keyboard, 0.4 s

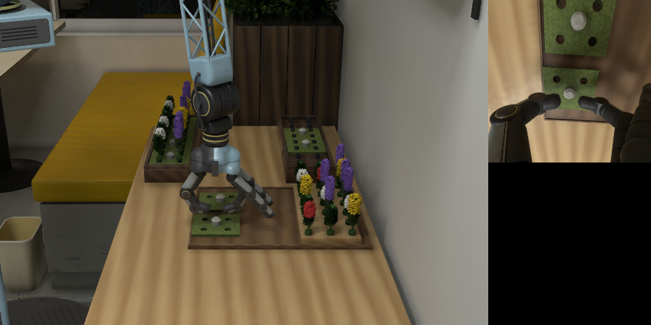R -64 730 1410, -1 100 1, 100 1 1, 28, tips 0 -27 158, 30 125 157, 0 25 160, -30 124 157. Base. Camera 780, 0 39 92, 100 0 0

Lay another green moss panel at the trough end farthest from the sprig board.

> f1 w1
